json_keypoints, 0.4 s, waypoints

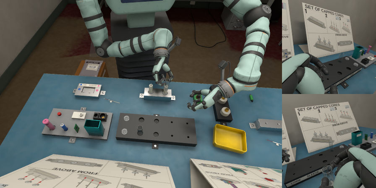R 408 61 103, 68 43 -60, 54 -84 0, 8, tips 14 24 91, 15 52 91, 5 37 58. L 497 119 107, -42 -71 -56, -86 50 1, 16, tips 14 -19 90, 14 -59 92, 5 -36 62. Camera 818 -95 618, -59 7 -81, 12 99 -1
{"right": {"points": [326.9, 9.5, 174.5, 400.5, 72.9, 102.8, 415.6, 49.4, 102.8], "thumb": [14.3, 23.6, 90.6], "index": [14.9, 51.7, 91.5], "middle": [5.4, 36.6, 57.7]}, "left": {"points": [547.7, 205.0, 174.0, 481.9, 128.5, 106.6, 512.8, 110.4, 106.4], "thumb": [14.0, -19.4, 90.4], "index": [14.0, -59.3, 91.7], "middle": [5.5, -36.4, 62.1]}}

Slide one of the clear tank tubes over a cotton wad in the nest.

{"right": {"points": [326.9, 8.8, 150.5, 400.8, 71.6, 78.7, 415.0, 49.4, 78.7], "thumb": [14.3, 24.5, 90.0], "index": [15.3, 49.9, 90.4], "middle": [5.3, 36.6, 57.8]}, "left": {"points": [547.8, 204.9, 174.1, 481.7, 128.5, 106.7, 513.0, 110.3, 106.5], "thumb": [14.1, -19.1, 90.4], "index": [14.0, -59.3, 91.6], "middle": [5.5, -36.4, 62.2]}}
